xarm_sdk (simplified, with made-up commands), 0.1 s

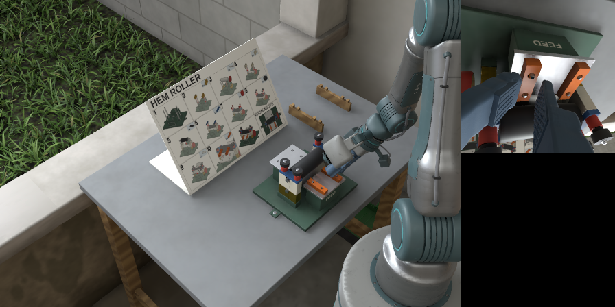R 383 -122 113, 36 38 -85, -12 92 37, 20. Base. Camera -242 669 1189, 56 -41 -72, -61 -79 -3
arm.set_servo_cartesian([382.6, -122.5, 113.1, 156.8, 22.0, 178.1])
arm.set_gripper_position(187)
base.move(0.0, 0.0, 0.0)

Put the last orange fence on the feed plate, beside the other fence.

arm.set_servo_cartesian([381.5, -122.6, 150.5, 159.8, 19.7, 179.6])
arm.set_gripper_position(564)
base.move(0.0, 0.1, 0.0)
